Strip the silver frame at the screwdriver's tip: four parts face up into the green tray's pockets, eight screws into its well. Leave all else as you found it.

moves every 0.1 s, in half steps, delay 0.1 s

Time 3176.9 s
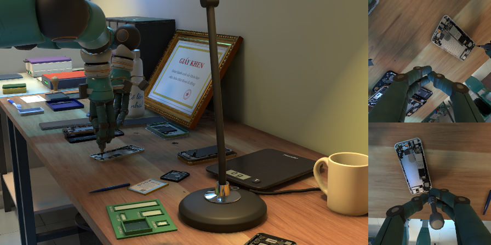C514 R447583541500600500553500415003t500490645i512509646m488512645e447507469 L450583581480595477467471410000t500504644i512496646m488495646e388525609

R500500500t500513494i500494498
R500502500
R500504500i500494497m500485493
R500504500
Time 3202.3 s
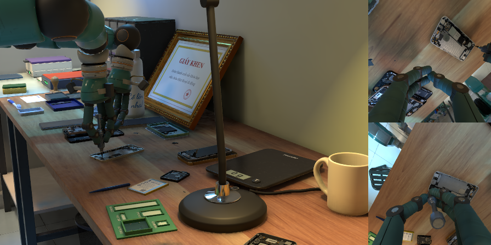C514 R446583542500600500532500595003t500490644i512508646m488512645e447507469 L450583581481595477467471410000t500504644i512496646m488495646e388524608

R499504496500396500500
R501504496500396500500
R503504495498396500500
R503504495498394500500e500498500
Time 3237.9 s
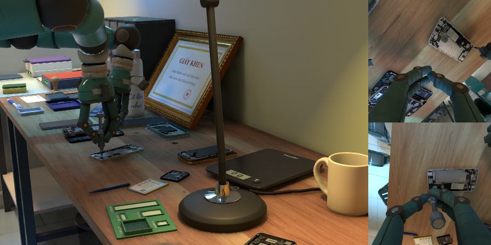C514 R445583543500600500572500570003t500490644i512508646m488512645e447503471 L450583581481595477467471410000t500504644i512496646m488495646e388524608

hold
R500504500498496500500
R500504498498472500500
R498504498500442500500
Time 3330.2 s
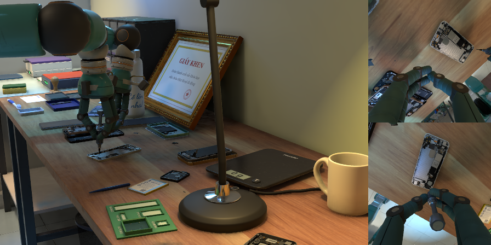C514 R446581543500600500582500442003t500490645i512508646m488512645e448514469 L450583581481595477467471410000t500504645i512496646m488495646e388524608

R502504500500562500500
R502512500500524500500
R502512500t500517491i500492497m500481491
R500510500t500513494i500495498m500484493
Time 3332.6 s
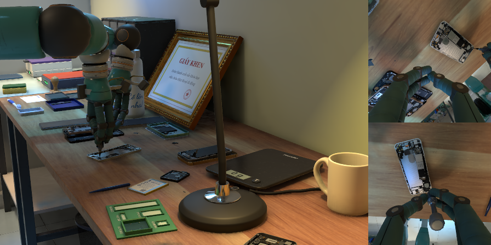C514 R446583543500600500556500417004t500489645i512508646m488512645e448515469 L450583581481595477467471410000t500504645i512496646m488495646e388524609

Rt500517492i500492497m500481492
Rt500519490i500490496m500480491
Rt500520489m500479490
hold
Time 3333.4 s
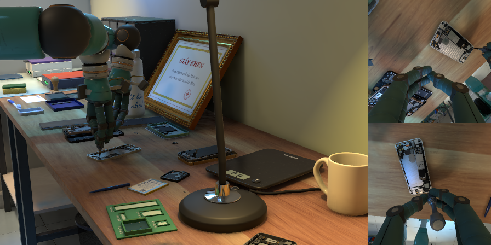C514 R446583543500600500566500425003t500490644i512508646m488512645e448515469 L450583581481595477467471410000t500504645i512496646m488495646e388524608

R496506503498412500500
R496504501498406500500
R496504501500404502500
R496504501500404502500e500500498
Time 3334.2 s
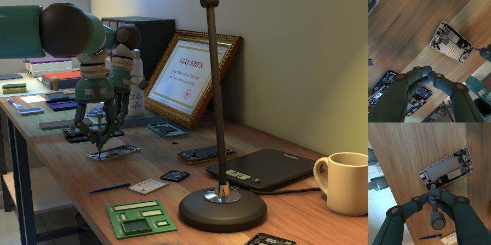C514 R444583543500600500589500546003t500490644i512508646m488512645e448515469 L450583581481595477467471410000t500504645i512496646m488495646e388524609

R497504496500404500500
R497504496498404500500
R499504496498406500500
R499504496500404502500
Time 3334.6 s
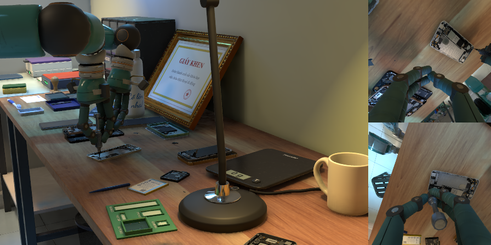C514 R444583543500600500538500592003t500490644i512508646m488512645e448514469 L450583581481595477467471410000t500504645i512496646m488495646e388524608

R501504496500410502500e500496498
R501504496500444500500
R500504498500478500500
hold
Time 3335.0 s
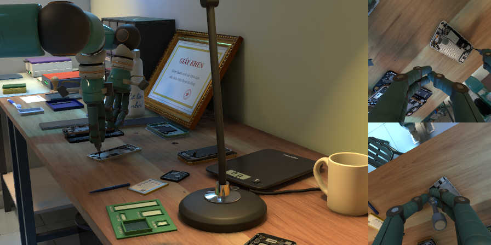C514 R444583542500600500489500599003t500490644i512508646m488512645e448514468 L450583581481595477467471410000t500504645i512496646m488495646e388524608

hold
R500504498498474500500
R502504498498444500500
R502504498500422500500
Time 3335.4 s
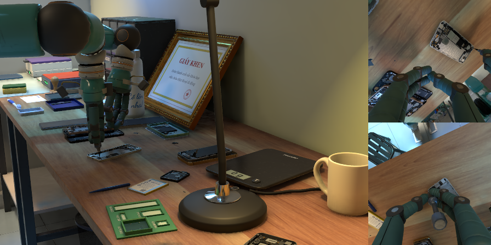C514 R444583542500600500475500597003t500490644i512508646m488512645e448514468 L450583581481595477467471410000t500504645i512496646m488495646e388524608

R501504496500410500500
R503504495500404500500e500498500
R504504497500404500500
R504504497500404500500
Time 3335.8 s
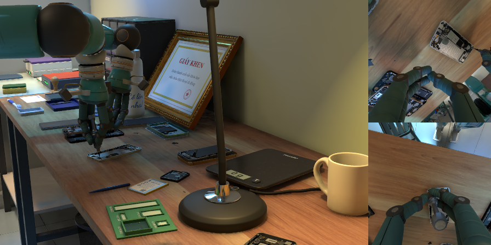C514 R444583541500600500421500562003t500490644i512508646m488512645e448514468 L450583581481595477467471410000t500504645i512496646m488495646e388524608

R504504497498404500500
R504504499498404500500e500498502
R504504499500404500500
R504504499500404500500
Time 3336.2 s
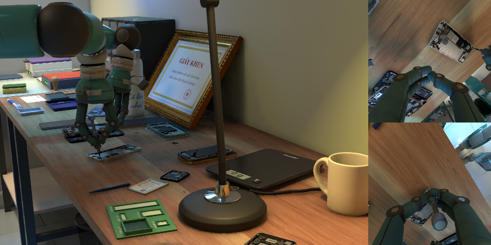C514 R445583541500600500400500497003t500490644i512508646m488512645e448514467 L450583581481595477467471410000t500504645i512496646m488495646e388524608

R504504499500404500500
R504504501498402500500e500498502
R502504502498404500500t500519490i500489495
R503504504500404500500
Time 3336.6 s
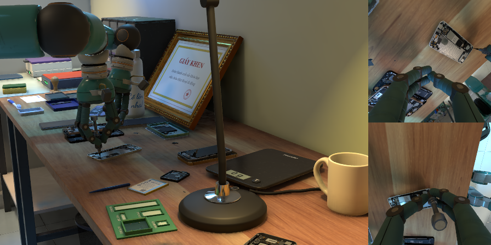C514 R446583541500600500426500433003t500490644i512508646m488512645e448514468 L450583581481595477467471410000t500504645i512496646m488495646e388524609

R502504502500410500500
R500504500500442500500e500498502
hold
hold
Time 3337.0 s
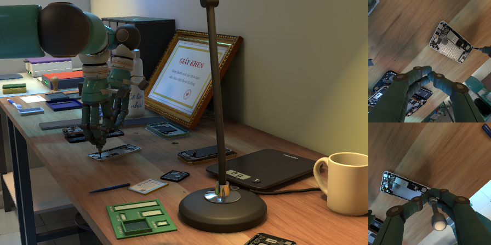C514 R446583542500600500468500405003t500490644i512508646m488512645e448514468 L450583581481595477467471410000t500504645i512496646m488495646e388525609

R500504500
hold
hold
hold
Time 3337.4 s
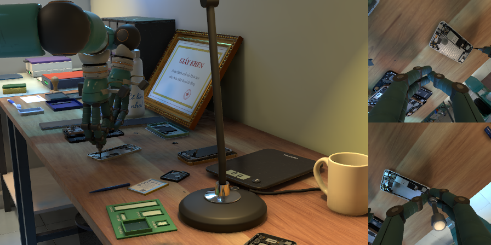C514 R446583542500600500468500405003t500490644i512508646m488512645e448514468 L450583581481595477467471410000t500504645i512496646m488495646e388524609

hold
hold
hold
hold
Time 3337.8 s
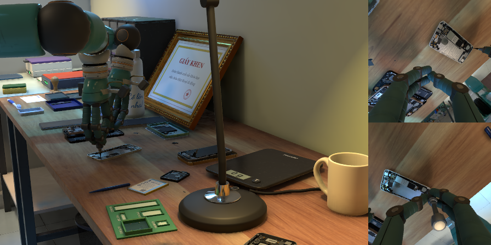C514 R446583542500600500468500405003t500490644i512508646m488512645e448514468 L450583581481595477467471410000t500504645i512496646m488495646e388524609

hold
hold
hold
R500500500
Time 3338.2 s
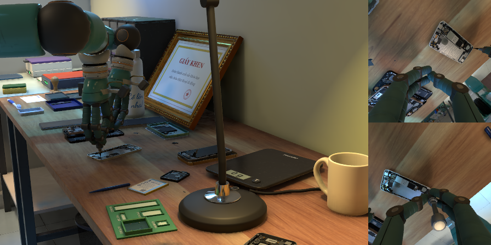C514 R446583542500600500468500405003t500490644i512508646m488512645e448514468 L450583581481595477467471410000t500504645i512496646m488495646e388524609

R500496500
R498496500
Rt500514494i500494497m500482492
R500500500t500512495i500495498m500483493
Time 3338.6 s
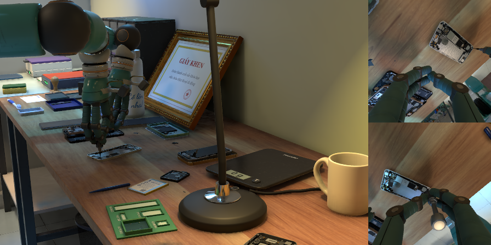C514 R446583542500600500468500405003t500490644i512508646m488512645e448513468 L450583581480595477467471410000t500504645i512496646m488495646e388524609

R500502500
R500504500t500513494
R500506500
hold
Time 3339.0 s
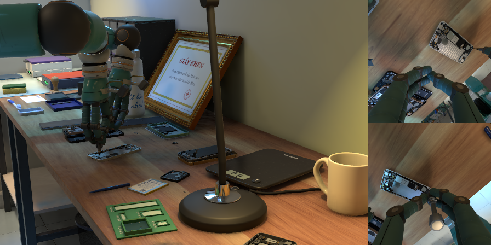C514 R446583542500600500468500405004t500489645i512508646m488512646e448514468 L450583581481595477467471410000t500504645i512496646m488495646e388524609

R500506500t500515493i500494497m500483492
Rt500517492i500492497m500481491
Rt500519490i500490496m500480490
Rt500520490m500479490
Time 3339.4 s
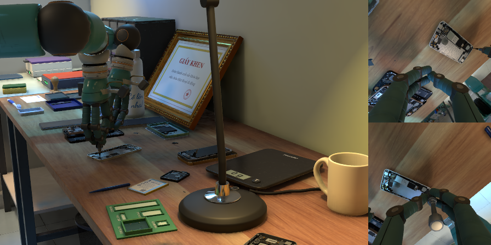C514 R446583542500600500468500405004t500489645i512508646m488512645e448514468 L450583581481595477467471410000t500504645i512496646m488495646e388524609

hold
hold
R500500500
R500496500
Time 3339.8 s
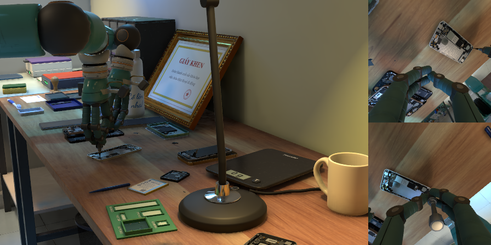C514 R446583542500600500468500405003t500490645i512508646m488512645e448514468 L450583581481595477467471410000t500504645i512496646m488495646e388525609

R500496500
Rt500514493i500494497m500483492
Rt500513494i500495498m500484493
R500500502
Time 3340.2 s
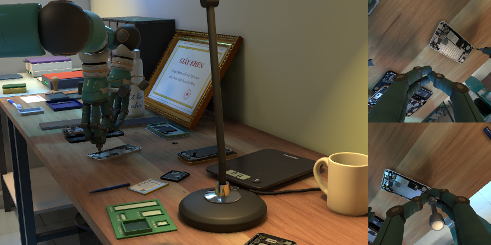C514 R446583542500600500468500405004t500489645i512508646m488512646e448513468 L450583581481595477467471410000t500504645i512496646m488495646e388524609

hold
R500502500
R500504500
R500506500
hold
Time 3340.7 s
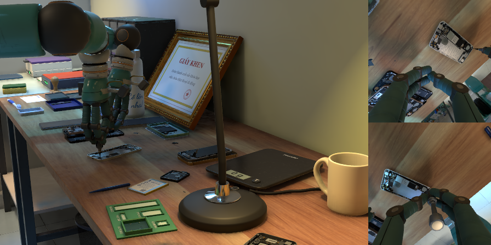C514 R446583542500600500468500405004t500489645i512508646m488512645e448514468 L450583581481595477467471410000t500504645i512496646m488495646e388524609

R500506500t500515493i500494497m500483492
Rt500517491i500492496m500481491
Rt500519490i500490496m500480490
Rt500520490i500490496m500479490
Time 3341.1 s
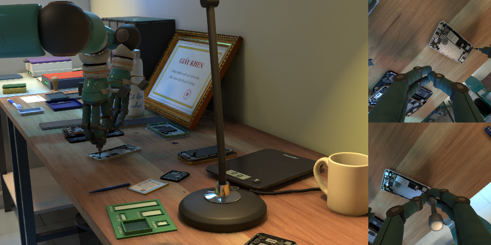C514 R446583542500600500468500405003t500490645i512508646m488512645e448514468 L450583581481595477467471410000t500504645i512496646m488495646e388524609

hold
hold
hold
hold
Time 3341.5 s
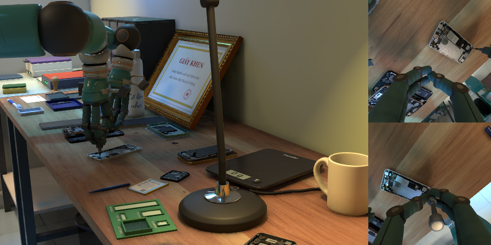C514 R446583542500600500468500405003t500490645i512508646m488512645e448514468 L450583581481595477467471410000t500504645i512496646m488495646e388524609

hold
hold
hold
hold
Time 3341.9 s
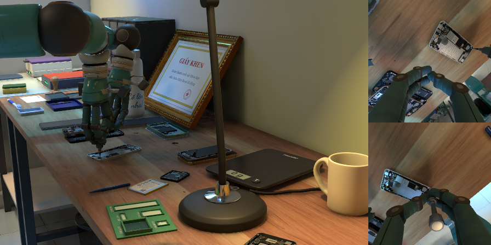C514 R446583542500600500468500405003t500490645i512508646m488512645e448514468 L450583581481595477467471410000t500504645i512496646m488495646e388524609

hold
hold
hold
R500504500
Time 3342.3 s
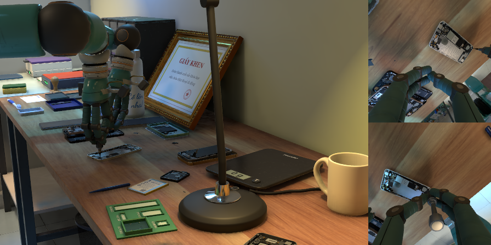C514 R446583542500600500468500405003t500490645i512508646m488512645e448514468 L450583581481595477467471410000t500504645i512496646m488495646e388524609

R500502500
R500500500
R500498500
R500496500t500518491i500492497m500481491
